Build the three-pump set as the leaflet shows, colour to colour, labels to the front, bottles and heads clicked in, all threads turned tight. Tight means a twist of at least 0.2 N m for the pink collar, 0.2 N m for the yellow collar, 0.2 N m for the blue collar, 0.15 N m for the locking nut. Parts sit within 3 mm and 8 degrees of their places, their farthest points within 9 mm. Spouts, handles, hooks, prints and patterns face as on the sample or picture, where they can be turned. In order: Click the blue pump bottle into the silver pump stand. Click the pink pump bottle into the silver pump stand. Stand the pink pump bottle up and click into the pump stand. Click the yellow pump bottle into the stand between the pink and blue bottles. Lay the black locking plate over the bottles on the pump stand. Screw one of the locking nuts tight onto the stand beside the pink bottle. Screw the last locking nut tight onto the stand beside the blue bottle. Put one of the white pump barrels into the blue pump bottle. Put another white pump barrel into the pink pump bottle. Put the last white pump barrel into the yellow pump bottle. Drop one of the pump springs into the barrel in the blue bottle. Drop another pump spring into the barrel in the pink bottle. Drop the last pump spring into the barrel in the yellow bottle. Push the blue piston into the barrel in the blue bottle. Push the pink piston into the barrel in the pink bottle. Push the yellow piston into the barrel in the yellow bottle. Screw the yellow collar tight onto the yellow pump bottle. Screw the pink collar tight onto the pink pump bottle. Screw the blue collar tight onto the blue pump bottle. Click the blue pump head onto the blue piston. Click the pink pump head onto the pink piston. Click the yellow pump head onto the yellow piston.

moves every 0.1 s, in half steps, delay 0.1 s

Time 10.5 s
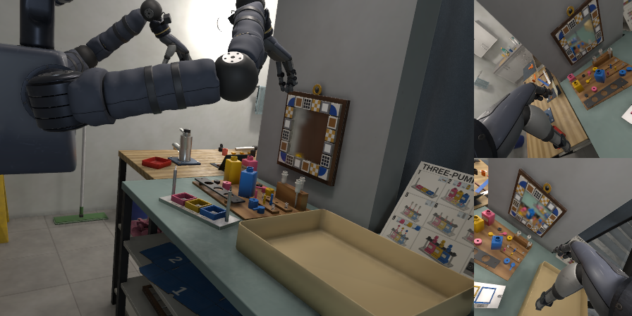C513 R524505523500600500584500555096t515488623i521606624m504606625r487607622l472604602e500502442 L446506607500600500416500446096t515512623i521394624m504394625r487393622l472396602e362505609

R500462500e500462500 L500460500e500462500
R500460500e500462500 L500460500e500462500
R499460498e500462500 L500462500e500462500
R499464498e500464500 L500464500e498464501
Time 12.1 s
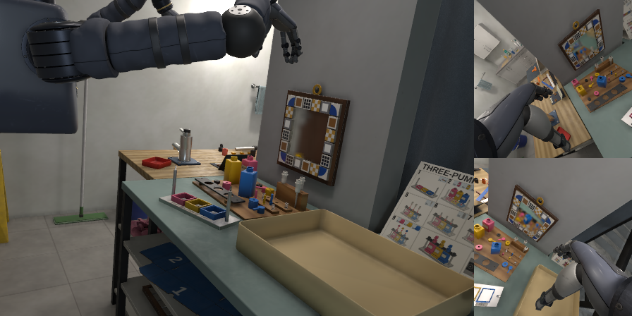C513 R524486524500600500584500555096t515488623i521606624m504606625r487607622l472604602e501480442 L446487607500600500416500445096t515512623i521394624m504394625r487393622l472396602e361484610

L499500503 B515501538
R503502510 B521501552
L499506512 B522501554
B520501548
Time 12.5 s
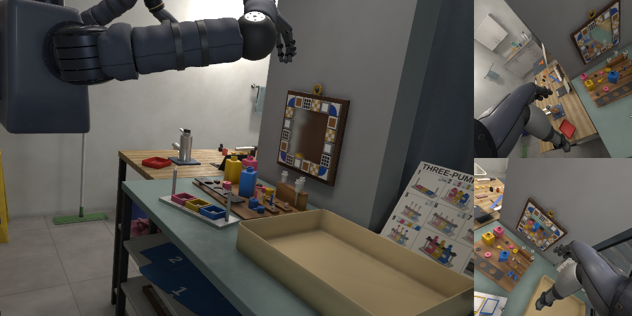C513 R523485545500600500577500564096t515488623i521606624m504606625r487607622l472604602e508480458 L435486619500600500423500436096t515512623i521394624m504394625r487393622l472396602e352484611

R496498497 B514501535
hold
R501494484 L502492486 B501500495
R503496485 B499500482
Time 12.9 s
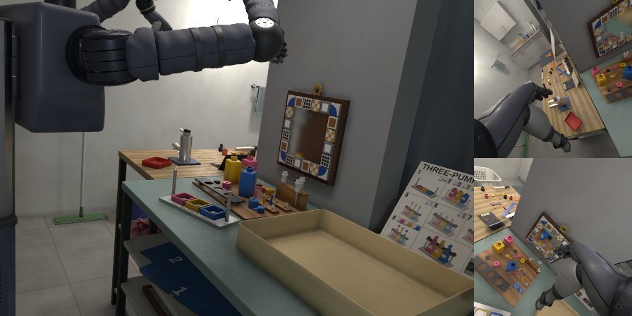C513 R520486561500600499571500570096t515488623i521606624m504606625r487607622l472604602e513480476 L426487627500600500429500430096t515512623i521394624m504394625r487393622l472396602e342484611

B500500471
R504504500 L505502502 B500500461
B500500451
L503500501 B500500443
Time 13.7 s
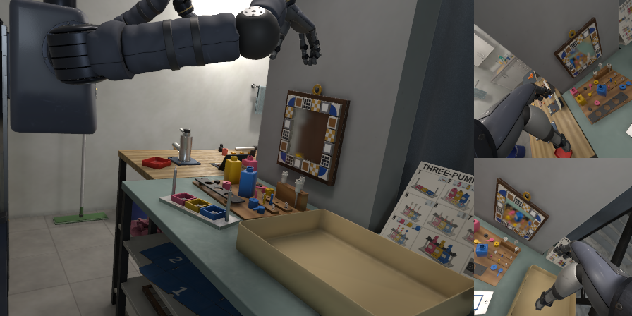C513 R538486516500600500589500546096t515488623i521606624m504606625r487607622l472604602e508480441 L468486607500600500411500454096t515512623i521394624m504394625r487393622l472396602e380484618

B500500422
R497498499 B500500422
B500500424
B500500429
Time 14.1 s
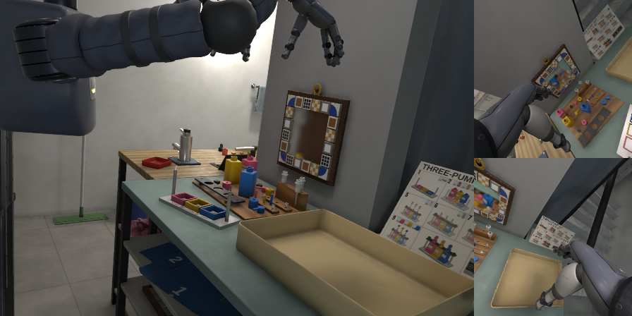C513 R542486479500600500597500524096t515488623i521606624m504606625r487607622l472604602e495480413 L496487584500600500403500476096t515512623i521394624m504394625r487393622l472396602e412484615

B500500435
R499500503 B500500442
L497500504 B500500451
B500500461
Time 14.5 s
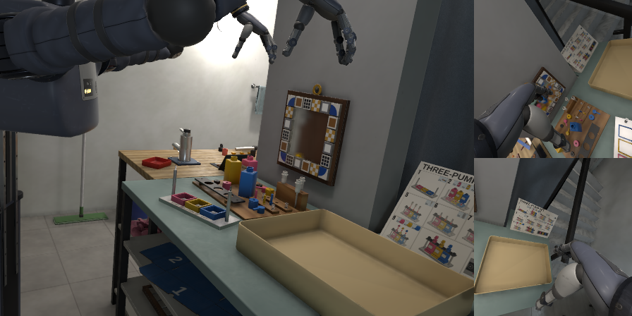C513 R540486452500600500600500507096t515488623i521606624m504606625r487607622l472604602e480480392 L512486563500600500400500493096t515512623i521394624m504394625r487393622l472396602e439484607

R500498504 L497500504 B500500472
B500500483
R498498505 L498500505 B500500493
R498500505
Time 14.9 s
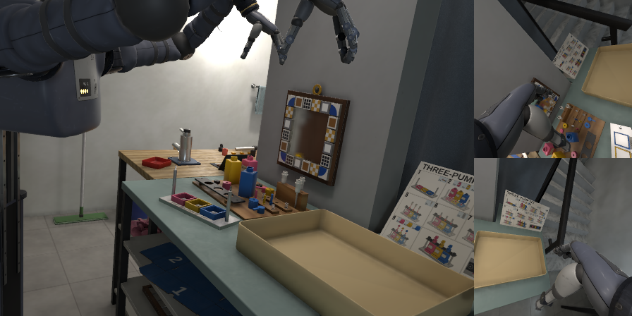C513 R537485438500600500600500498096t515488623i521606624m504606625r487607622l472604602e472480384 L519486551500600500400500502096t515512623i521394624m504394625r487393622l472396602e450484601

hold
R500500500
hold
hold
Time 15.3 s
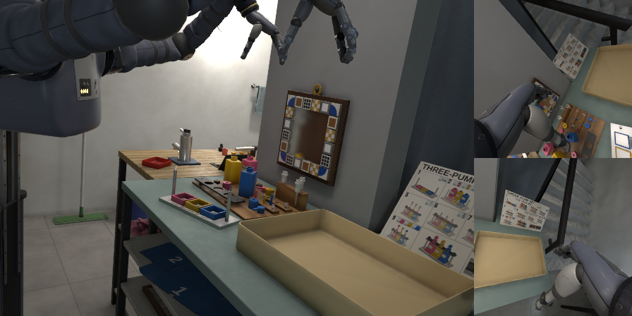C513 R537486439500600500600500498096t515488623i521606624m504606625r487607622l472604602e471480384 L519487552500600500400500502096t515512623i521394624m504394625r487393622l472396602e450484601

hold
hold
hold
hold
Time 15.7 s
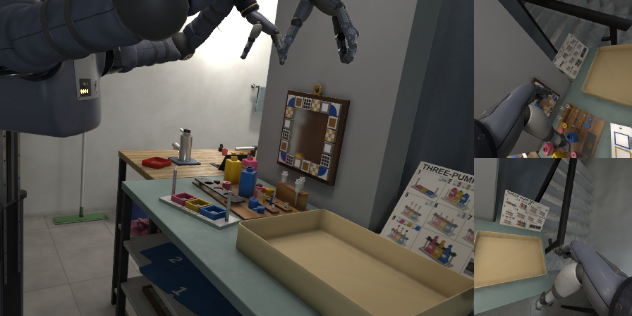C513 R537486438500600500600500498096t515488623i521606624m504606625r487607622l472604602e471480384 L519487551500600500400500502096t515512623i521394624m504394625r487393622l472396602e450484601

Li501500500r500511501l500502501
Li502500500m501500500r500542494l502524507
Li502500500m502500500r502563467l506554496
Lr503549448l507560468
Lr502522458l505537455
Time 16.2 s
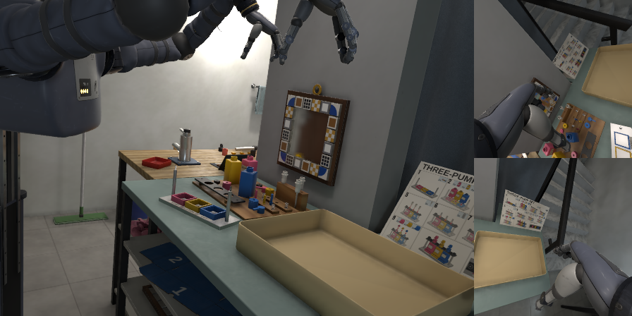C513 R537486438500600500600500498096t515488623i521606624m504606625r487607622l472604602e471480384 L519487551500600500400500502096t515512623i522395624m505394625r487424619l473412608e450484601

Ll501510466
Ll500500486
Lt500499500i501502501m500501500r500499495l500499494
L501510506t500491501i500512501m500509500
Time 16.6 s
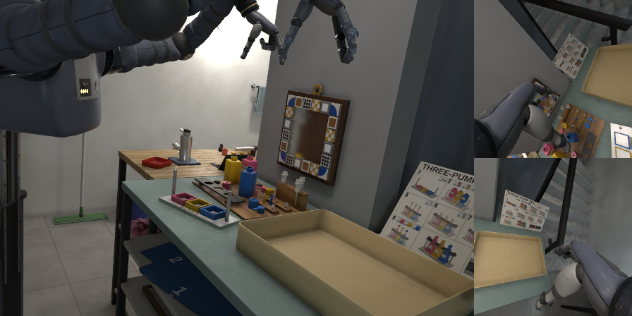C513 R537485438500600500600500498096t515488623i521606624m504606625r487607622l472604602e471480384 L519487551500600500400500502096t515512623i523394624m506394625r490461571l478462564e450484601

L502524517500498500500t500489501i500514501m500512500
L503544532500492500500t500486501i500511500m500512500
L506562546500482500500t500488500i500510499m500512500
L505572554500474500500t500487500i500511500m500512500
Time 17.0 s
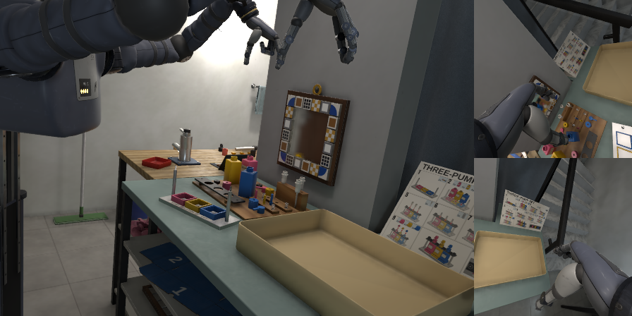C513 R537486438500600500600500498096t515488623i521606624m504606625r487607622l472604602e471480384 L520492555500600500400500499078t515500624i523409626m506406625r490460566l478461560e448487604

L505574554500468500500t500487500i500512500m500512500
L507574553500466500500t500488500i500511500m500512500
L506574551500466500500t500496500i500505500m500505500
L506574551500464500500t500498500i500503500m500505500
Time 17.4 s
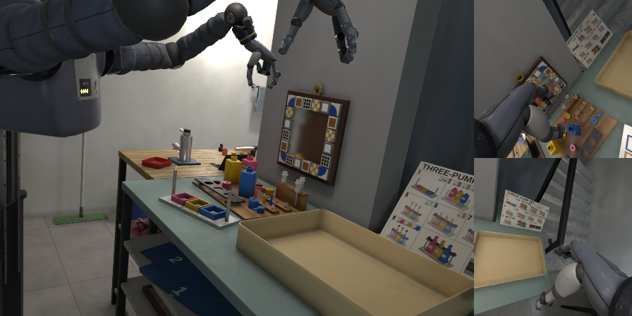C513 R537485438500600500600500498096t515488623i521606624m504606625r487607622l472604602e471480384 L521508567500600500403500477048t515485624i523423625m506421625r490460566l478461560e441493608

L506576551500464500500t500498500
L507578548500466500500t500492499i500505499m500505499r500500499l500500499e484516508
L505580545502466499500t500498500i500501500m501501500e487512505
L505580540502464499500t500492499i500504500m500504499r500500499
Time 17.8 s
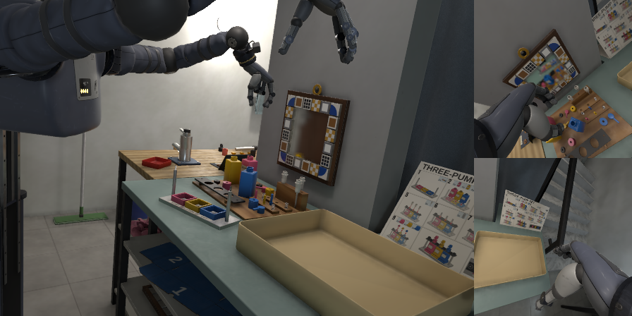C513 R537485438500600500600500498096t515488623i521606624m504606625r487607622l472604602e471480384 L523524578500600499412499452039t515480624i523427625m506426625r490460566l478461560e437498611

L503582537500464500500t500502500i500498500m500499500r500500501l501500500
L505584531500464500500i500498500r500500501
L503588528500464500500
L502590521500466500500
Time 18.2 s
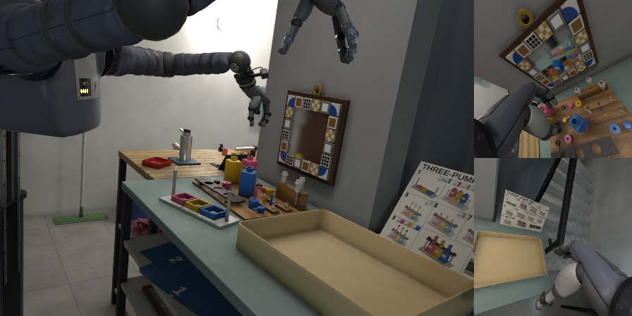C513 R537485438500600500600500498096t515488623i521606624m504606625r487607622l472604602e471480384 L524543586500600500428500431036t515478624i523427625m506427625r490460566l479461559e437502611

L501590515500466500500
L502588508502470499500
L501584502502478499500e522522486
L500566500500488500500e515516490
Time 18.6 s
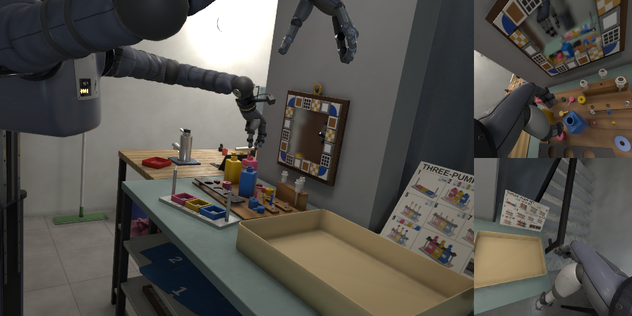C513 R537485438500600500600500498096t515488623i521606624m504606625r487607622l472604602e471480384 L524562589500600500447500415039t515480624i523426625m506426625r490460566l479461559e441508608

L498544501e508512494
L498526501e504504498
L499510498500500500500e502502499
hold
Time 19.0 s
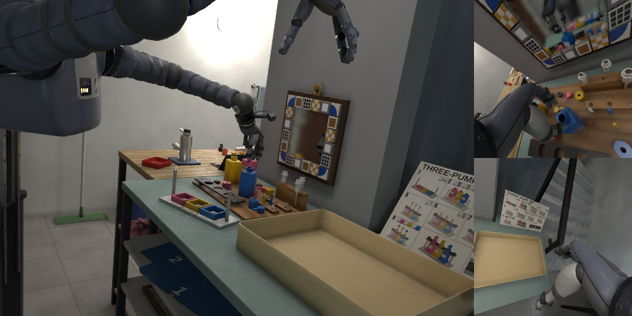C513 R537486438500600500600500498096t515488623i521606624m504606625r487607622l472604602e471480384 L524573590500600500452500412039t515480624i523426625m506426625r490460566l479461559e443510607

hold
hold
hold
L496510500
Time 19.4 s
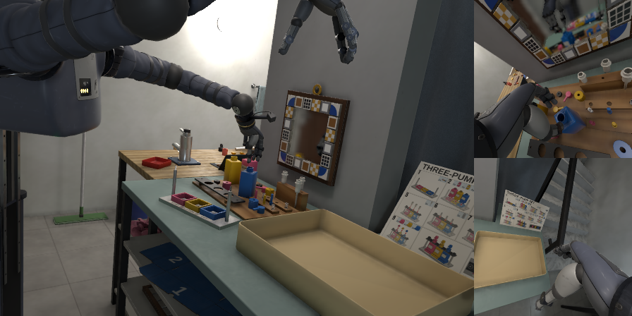C513 R537486438500600500600500498096t515488623i521606624m504606625r487607622l472604602e471480384 L524574589500600500452500412039t515480624i523426625m506426625r490460566l479461559e443511607

L491522500
L493528499
L497528499
L498526501
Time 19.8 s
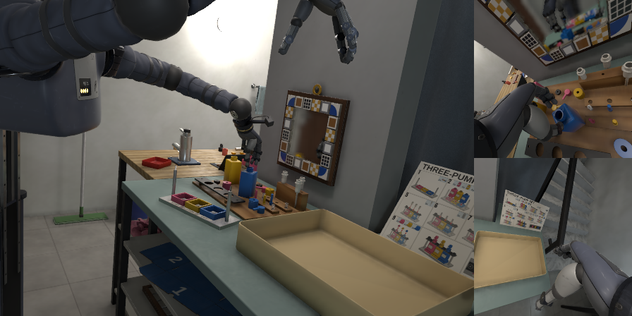C513 R537485438500600500600500498096t515488623i521606624m504606625r487607622l472604602e471480384 L523578589500600500452500412039t515480624i523426625m506426625r490460566l479461559e442512607

L498520501
L500510500
L500502500
hold
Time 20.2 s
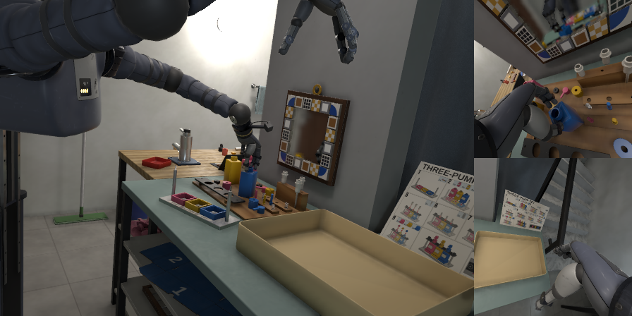C513 R537485438500600500600500498096t515488623i521606624m504606625r487607622l472604602e471480384 L523582589500600500452500412039t515480624i523426625m506426625r490460566l479461559e443513607

hold
Lt500492500i500508500m500508500
L500500500t500489500i500511500m500511500
Lt500489500i500512500m500511500
Lt500498500i500501500m500501500r500500499
Lt501492498i499503499m500503499r500500498l500500499
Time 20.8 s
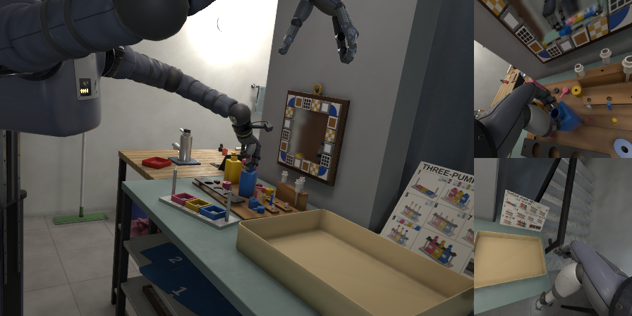C513 R537486438500600500600500498096t515488623i521606624m504606625r487607622l472604602e471480384 L523582589500600500452500412020t515471624i524436626m506437625r490460566l479461559e443513607

Lt502483494i499507497m500506497r500500497l500500497
Lt502480493i499510497m500509496r500500497
Li499510497r500500497l501499497
L500490500t501482494i498512496m499510496r500500497
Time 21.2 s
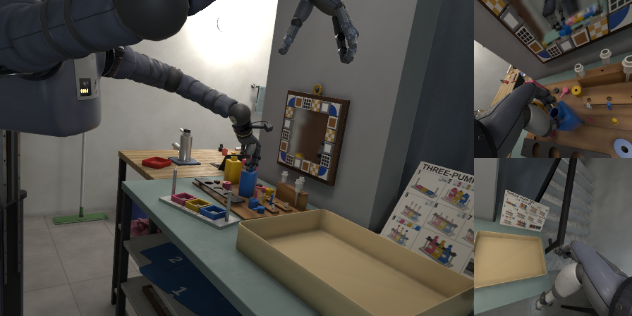C513 R537486438500600500600500498096t515488623i521606624m504606625r487607622l472604602e471480384 L523582589500600500452500412017t516468623i524436625m506437625r490460563l479461557e443514607

L500476500500502500500r500500497l501499498
L497458495500510500500r500500497l500500498
L493446486500522500500
L488448477500530500500t502481494r500499497l500500498
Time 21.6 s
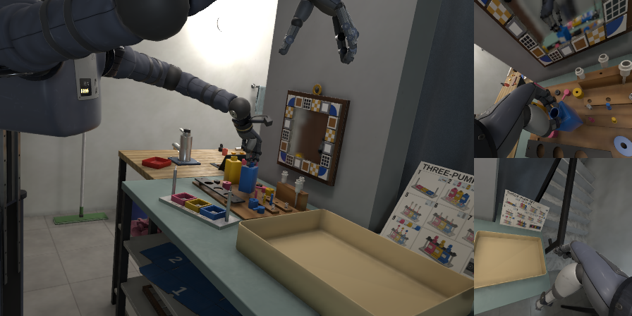C513 R537486438500600500600500498096t515488623i521606624m504606625r487607622l472604602e471480384 L523576589500600500448500415016t515468623i524437625m505437624r490460560l479460554e441512607

L486464469500536500500
L483480464500538500500
L481486460500538500500r500499499l500499499
L481492460500538500500
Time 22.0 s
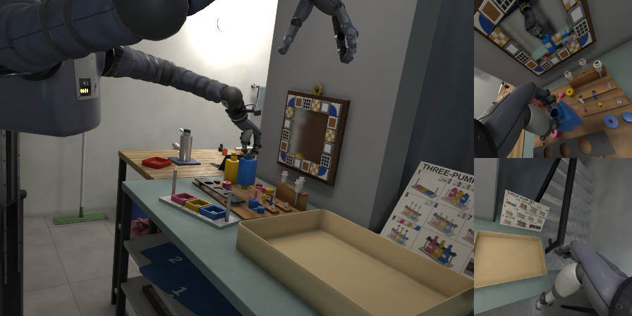C513 R537485438500600500600500498096t515488623i521606624m504606625r487607622l472604602e471480384 L520568582500600500427500432016t515468624i524437625m505437624r490459557l479460552e436509611

L481496460500538500500
L481498460500540500500t502481493r499499499l500499499
L480500458498540501500
L480500458498538501500
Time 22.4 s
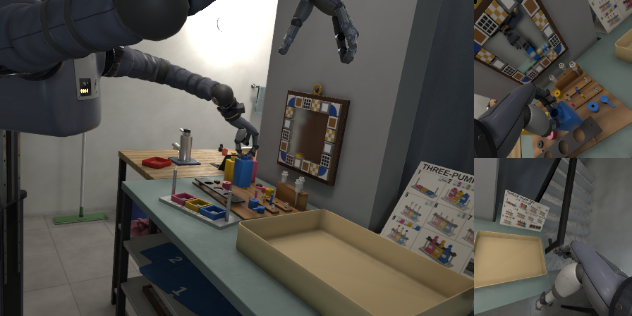C513 R537486438500600500600500498096t515488623i521606624m504606625r487607622l472604602e471480384 L516568573500600501410500456016t515468624i524437625m505437624r490458556l478458551e431508613

L481500460500538500500
L481500460500538500500
L480500458498538501500
L481500460498538501500e491488505
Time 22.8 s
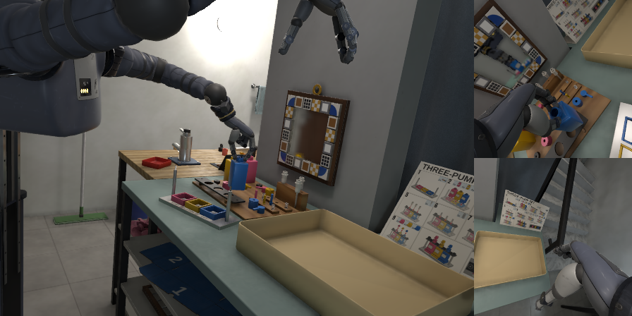C513 R537486438500600500600500498096t515488623i521606624m504606625r487607622l472604602e471480384 L511568564500600501401500484016t515468624i524437625m505437624r490458556l478458551e428507614

L481500460500538500500
L483498459499538498500
L480500458500538500500
L481500460498538501500
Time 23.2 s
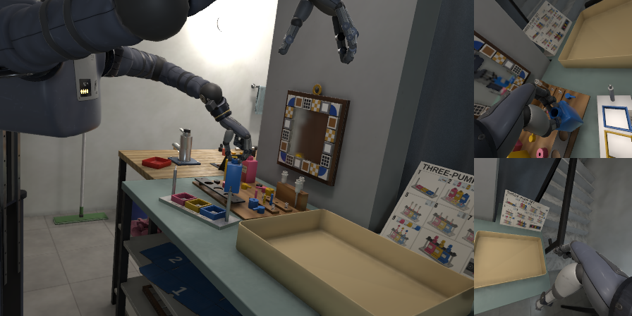C513 R537486438500600500600500498096t515488623i521606624m504606625r487607622l472604602e471480384 L508568555500600500401500513016t515468623i524437625m505437624r490458556l478458551e426506614

L480500458498538501500
L481500460500538500500
L480500458500538500500
L481500460500538500500
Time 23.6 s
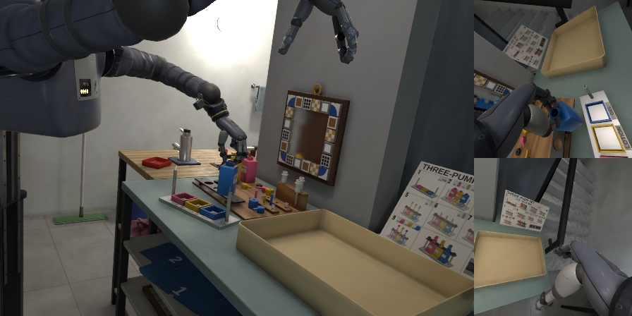C513 R537485438500600500600500498096t515488623i521606624m504606625r487607622l472604602e471480384 L503568547500600501409500540016t515468623i524437625m505437624r490458556l478458551e427506614

L481500460500538500500
L480502454498538501500
L477506447498536501500
L477512451500528500500
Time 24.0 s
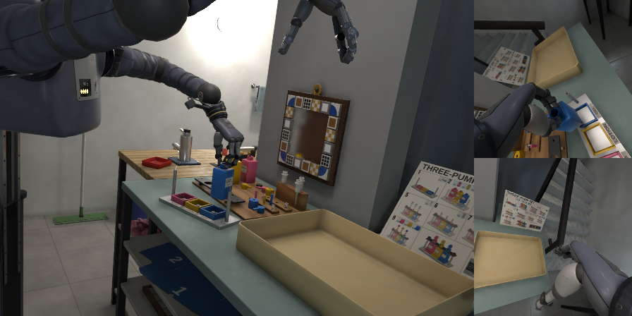C513 R537485438500600500600500498096t515488623i521606624m504606625r487607622l472604602e471480384 L499569537500600500424500565016t515468623i524437625m505437624r490458556l478458551e429506613

L482518466500516500500
L491516482
L497510495
hold
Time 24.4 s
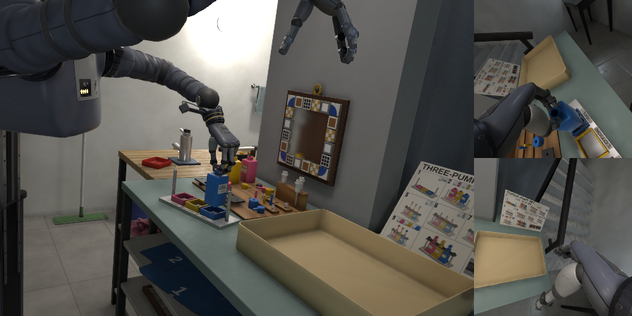C513 R537486438500600500600500498096t515488623i521606624m504606625r487607622l472604602e471480384 L496572530500600500431500572016t515468623i524437625m505437624r490458556l478458551e433508612

hold
hold
L498512501500498500500t502477492i498513496m500511496r500499500
L497526504499496498500t503471487i498517494m500514494
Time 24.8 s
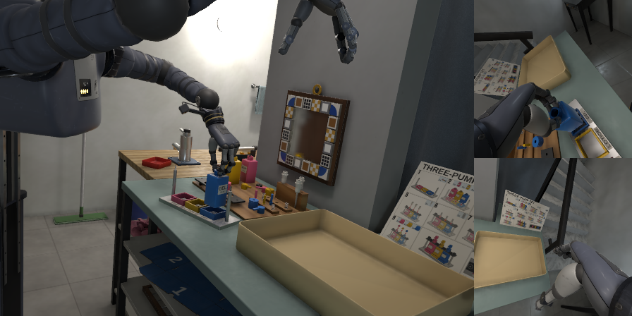C513 R537486438500600500600500498096t515488623i521606624m504606625r487607622l472604602e471480384 L496572531500600500431500572016t515468624i524437625m505437624r490458556l478458551e433509612

L499532503t503470487
L499530503t504469486i497518493m500516493
L500524500
L499518498
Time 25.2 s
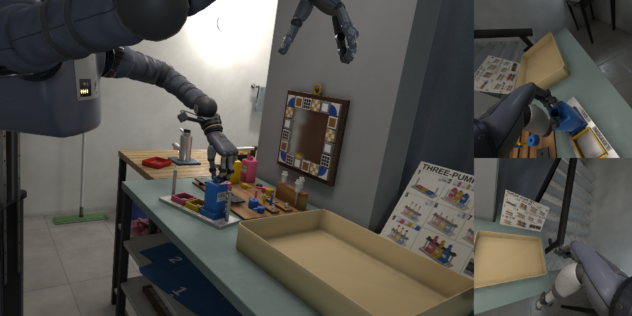C513 R537485438500600500600500498096t515488623i521606624m504606625r487607622l472604602e471480384 L496579531501600500430501571015t515468623i524437625m506438625r490457556l478458551e433511611

L499514498
L498516501
L498518501
L498524501
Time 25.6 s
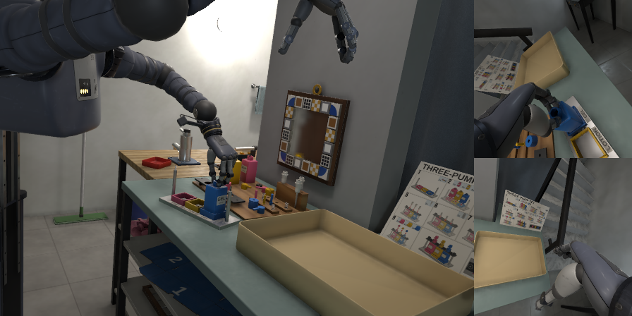C513 R536485438500600500600500498096t515488623i521606624m504606625r487607622l472604602e471480384 L496581531502600499429502571015t515468623i524437625m506438625r490457556l478458551e434512611

L498528501
L497534504t504468486i497517494
Le504504498
hold
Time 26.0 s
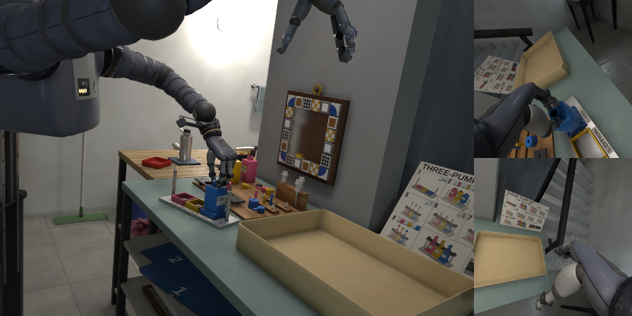C513 R536485438500600500600500498096t515488623i521606624m504606625r487607622l472604602e471480384 L496582531503600499429502571015t515469623i524438624m506438624r490457556l478458551e434512611

hold
hold
L496532502
L495534503
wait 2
L495534503
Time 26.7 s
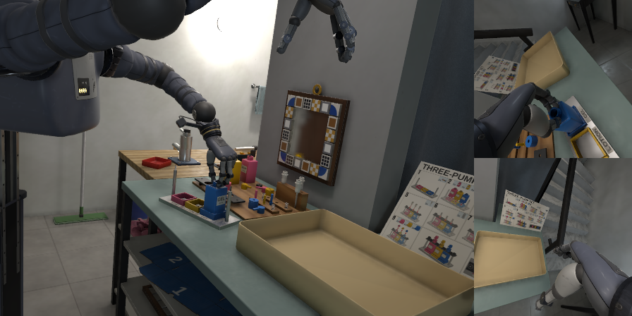C513 R536485438500600500600500498096t515488623i521606624m504606625r487607622l472604602e471480384 L496582531503600499429502571015t515469623i523438624m506438624r490457556l478458551e434512611

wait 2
L495524503
L496512502
L498502501
L498494501
L497494499
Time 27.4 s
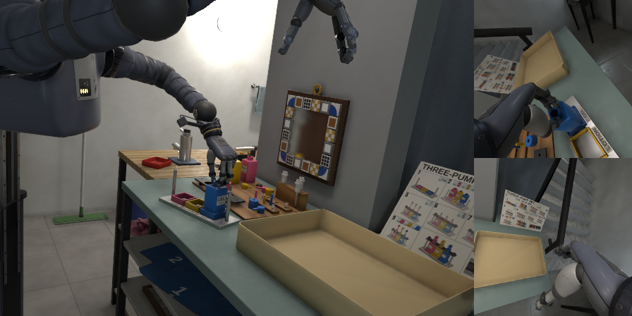C513 R537486438500600500600500498096t515488623i521606624m504606625r487607622l472604602e471480384 L496581531501600500429501571016t515469623i524438625m506438625r490457556l478458551e434511611

hold
hold
Lt502483494i499509497m500508496
Lt500500499i500501500m500501500
Lt500501500i500498500m500499500
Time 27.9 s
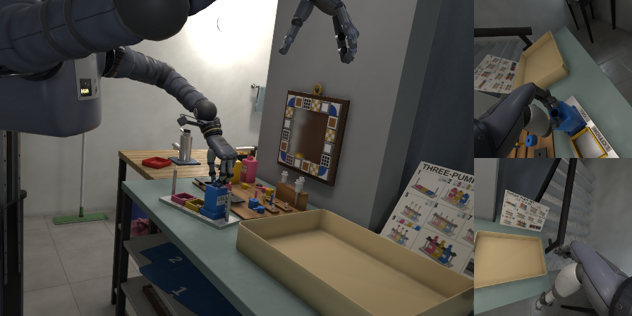C513 R537485438500600500600500498096t515488623i521606624m504606625r487607622l472604602e471480384 L496581531501600500429501571016t515468624i524437625m506437625r490457556l478458551e434511611

Lt500502500i500497500m500497500
Lt500503500i500496500m500496500
Lt500508500i500493500m500492500r500501502l500501501
Lt500509501i500493500m500491500r500502504l501503503
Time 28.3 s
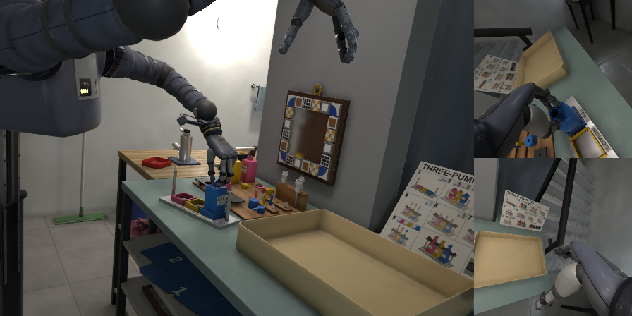C513 R537485438500600500600500498096t515488623i521606624m504606625r487607622l472604602e471480384 L496581531501600500430501571024t515472624i524433625m506433625r490457556l478458551e434511611

Li500495500m500494500r500501503l500501504
Lr500501506l500501503
Ll501501505
L501492502r500501505
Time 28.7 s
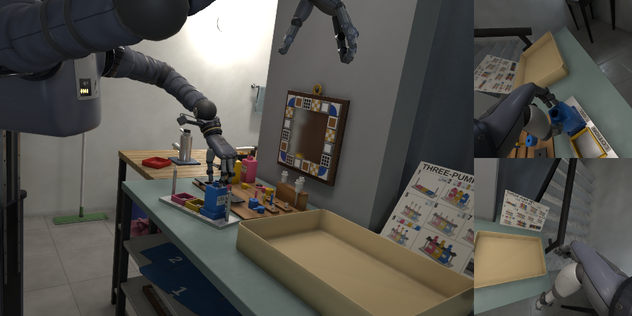C513 R537485438500600500600500498096t515488623i521606624m504606625r487607622l472604602e471480384 L496581531501600500430501571039t514480624i524427625m506426625r490459562l478460555e434511611

L501478502r500500502l501500504
L505472518500496500500r500500502
L513476550501490502500m501500500
L519484576501482502500
